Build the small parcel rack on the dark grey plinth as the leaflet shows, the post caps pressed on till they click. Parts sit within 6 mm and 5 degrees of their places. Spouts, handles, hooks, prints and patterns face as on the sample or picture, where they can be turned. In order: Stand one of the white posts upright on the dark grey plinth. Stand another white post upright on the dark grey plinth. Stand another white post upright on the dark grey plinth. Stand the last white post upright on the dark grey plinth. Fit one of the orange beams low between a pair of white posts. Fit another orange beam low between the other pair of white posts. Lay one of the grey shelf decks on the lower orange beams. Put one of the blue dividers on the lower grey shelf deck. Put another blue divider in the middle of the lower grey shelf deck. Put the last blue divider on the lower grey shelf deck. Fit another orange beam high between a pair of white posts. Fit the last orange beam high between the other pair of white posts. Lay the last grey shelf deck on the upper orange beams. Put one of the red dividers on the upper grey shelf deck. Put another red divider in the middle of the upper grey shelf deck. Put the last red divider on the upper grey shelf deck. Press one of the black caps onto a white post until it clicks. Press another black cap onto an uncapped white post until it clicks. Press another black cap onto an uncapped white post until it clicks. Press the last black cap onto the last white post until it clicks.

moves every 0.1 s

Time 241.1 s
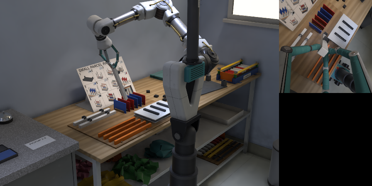C520 R461635748525590537582500443011t500479698i499506698m493505695e527555745

R546487545483500512500e579504553
R546494544482500513500e581515552
R544496542481500513500e581522547
R541497538482500512500e576526539
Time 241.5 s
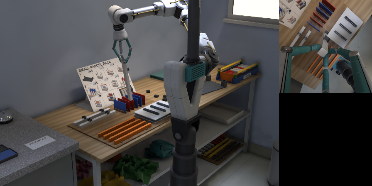C520 R476634762511598516582500443011t500479698i499506698m493505695e555558763

R537497534484501511500e568528531
R529498526488500509500e553525522
R520498518491500506500e537519514
R510498509
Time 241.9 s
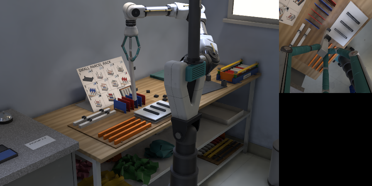C520 R485634771501600501582500443011t500479698i499506698m493505695e574566771

hold
hold
R500498498
hold
